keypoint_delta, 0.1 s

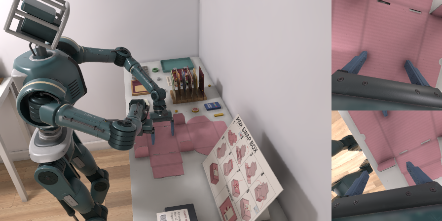R -162 926 1121, -2 99 11, 99 3 -10, 95. L -73 1010 1271, 4 94 -35, -99 0 -12, 95. Base. Camera 1027, -3 56 83, 100 6 0

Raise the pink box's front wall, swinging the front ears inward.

R501503498499504470507497521 L498512498496500500504500502 B500500500
